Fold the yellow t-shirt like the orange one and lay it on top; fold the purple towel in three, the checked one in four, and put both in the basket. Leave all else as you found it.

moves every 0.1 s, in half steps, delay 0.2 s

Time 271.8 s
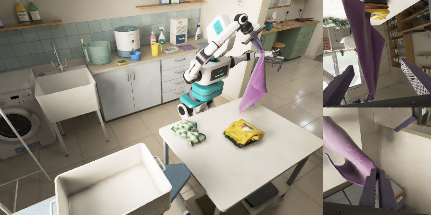C535 R660606559567574497573435523006e562607548 L706654600445517418583500444103e709670715

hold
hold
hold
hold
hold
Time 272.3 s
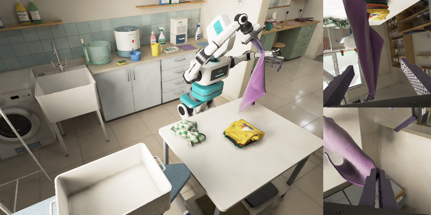C535 R660606559567574497573435523006e562607548 L706654600445517418583500444103e709670715

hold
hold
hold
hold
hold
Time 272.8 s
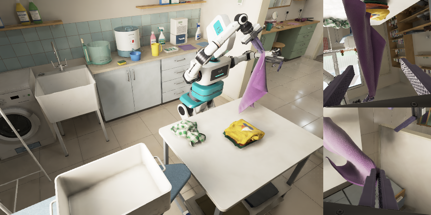C535 R660606559567574497573435523006e562607548 L706654600445517418583500444103e709670715

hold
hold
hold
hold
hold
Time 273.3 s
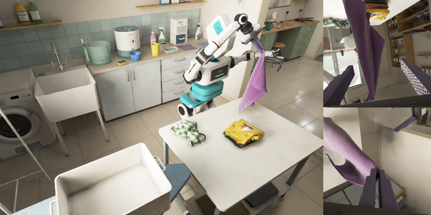C535 R660606559567574497573435523006e562607548 L706654600445517418583500444103e709670715

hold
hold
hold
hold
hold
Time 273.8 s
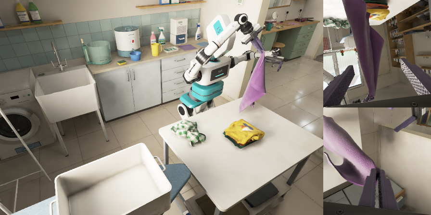C535 R660606559567574497573435523006e562607548 L706654600445517418583500444103e709670715

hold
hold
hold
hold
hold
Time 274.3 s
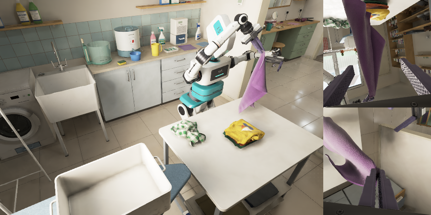C535 R660606559567574497573435523006e562607548 L706654600445517418583500444103e709670715

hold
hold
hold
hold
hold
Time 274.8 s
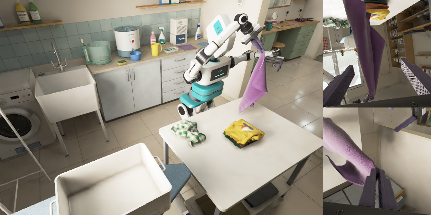C535 R660606559567574497573435523006e562607548 L706654600445517418583500444103e709670715

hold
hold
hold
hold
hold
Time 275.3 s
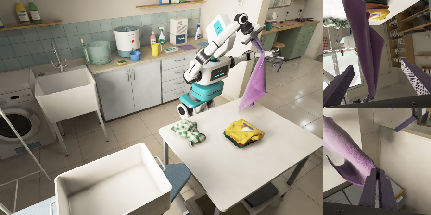C535 R660606559567574497573435523006e562607548 L706654600445517418583500444103e709670715

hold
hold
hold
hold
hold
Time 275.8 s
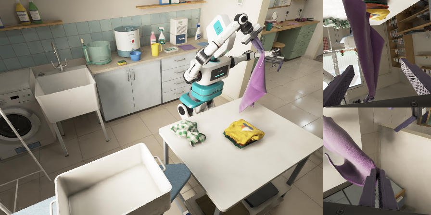C535 R660606559567574497573435523006e562607548 L706654600445517418583500444103e709670715

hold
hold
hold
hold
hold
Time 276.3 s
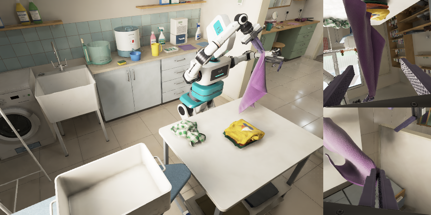C535 R660606559567574497573435523006e562607548 L706654600445517418583500444103e709670715

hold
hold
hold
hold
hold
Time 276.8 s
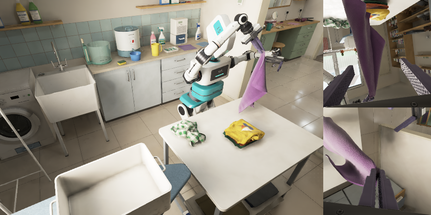C535 R660606559567574497573435523006e562607548 L706654600445517418583500444103e709670715

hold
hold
R498500501502500499500
R498500501509508498500
R498498501519514497500
